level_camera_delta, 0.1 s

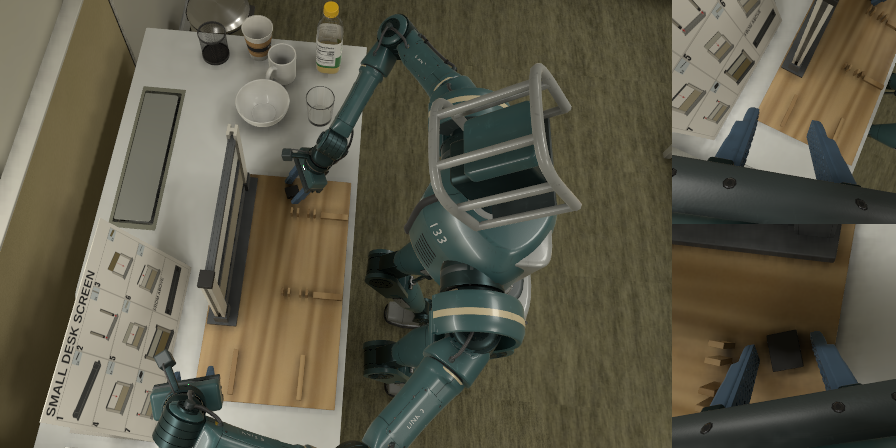R -53 1416 737, -47 87 -15, -30 0 95, 53. L -212 1120 195, -9 86 51, 98 0 17, 50. Base. Camera 1443, 4 91 41, 100 -4 0

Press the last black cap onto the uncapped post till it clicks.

R500500500500500499463 L500500500
